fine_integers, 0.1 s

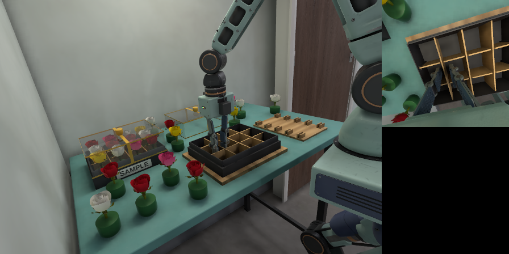R 392 134 47, 1 0 -100, -17 -99 -1, 24. Base. Camera -42 590 371, 73 -58 -35, -66 -75 -12
39225,13373,4744,-31255,2675,-187,2399,0,0,0

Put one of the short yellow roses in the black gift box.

39226,13373,5644,-31254,2675,-183,6400,0,0,0
